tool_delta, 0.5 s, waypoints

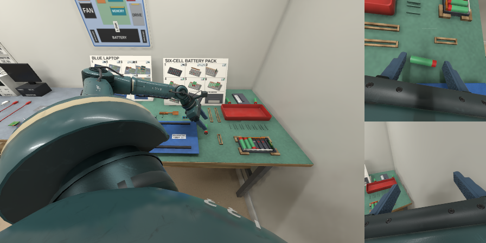R 479 55 -53, 53 11 84, 83 -28 -49, 110. L 119 433 470, 63 77 -12, -19 0 -98, 74. Base. Head 53 42. Camera 490, 0 67 74, 100 0 0

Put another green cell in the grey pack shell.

R500500500 L492500530500500500500 B500500500 E499500
